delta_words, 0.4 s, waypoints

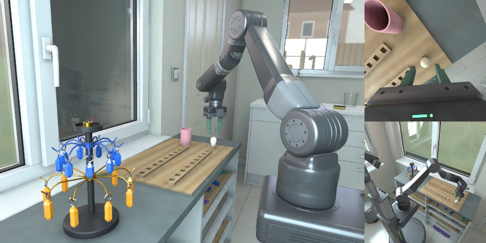R 167 281 1212, 0 100 0, 86 0 50, 50. Base. Camera 381, 1 19 98, 100 -3 0

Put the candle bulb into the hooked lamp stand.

R down 37 near 1 tipaway 0 B500500500
